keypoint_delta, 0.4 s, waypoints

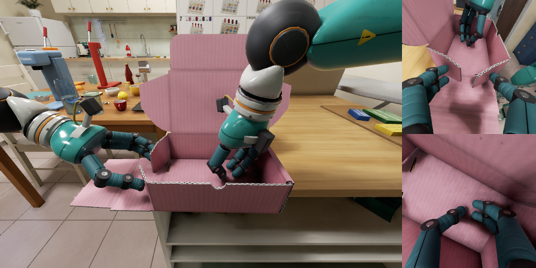R 58 224 237, -12 97 19, 87 1 50, 11, tips 0 -15 145, 12 14 147, -12 12 146. L -111 201 225, 87 49 -1, 3 -7 -100, 75, tips 0 47 146, 12 -45 147, -12 -45 146. Base. Head 0 30. Camera 1065, 0 50 87, 100 0 0

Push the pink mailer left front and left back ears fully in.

R500508499494500498502500502t500500500i500500500m500507504 L536500500500499489499500512t500507499i500492500m500493500 B500500500
